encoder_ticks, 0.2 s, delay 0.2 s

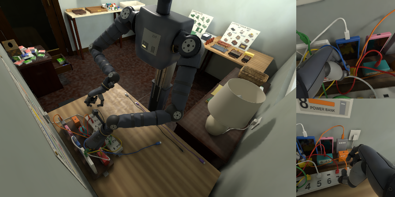R joints 37 33 -83 114 -12 -85 126, 480 -74 152, 39 31 -87, 81 -56 16, 15, tips 18 25 106, 17 68 108, 6 44 74, -10 40 66, -21 39 60. L joints 31 21 -48 78 23 -48 63, 605 76 86, 2 -44 -90, -98 -19 8, 0, tips 10 -33 126, 17 -49 125, 7 -44 64, -10 -42 57, -22 -41 52. Torso joints 886. Base. Camera 708 497 856, -56 -42 -72, -69 71 12
2474,2425,1100,3347,1907,1082,3484,15,18,25,106,17,68,108,6,44,74,-10,40,66,-21,39,60,2402,2290,1502,2932,2311,1500,2764,0,10,-33,126,17,-49,125,7,-44,64,-10,-42,57,-22,-41,52,886,0,0,2048

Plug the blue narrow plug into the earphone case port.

2476,2424,1101,3343,1911,1085,3483,16,17,25,106,17,68,108,6,44,74,-10,40,66,-21,39,59,2399,2282,1498,2903,2311,1519,2756,0,18,-66,112,23,-22,110,7,-45,63,-10,-43,56,-22,-41,51,886,0,0,2048
